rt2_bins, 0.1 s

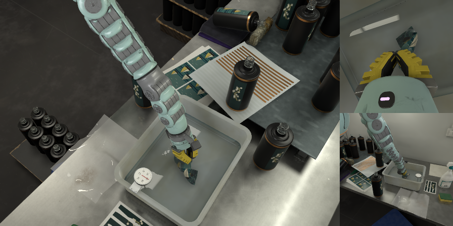R 553 242 61, 35 26 -90, 61 -79 1, 0. Camera 1008 114 1023, -55 8 -83, 13 99 0

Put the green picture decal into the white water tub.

0 128 128 128 128 128 128 138
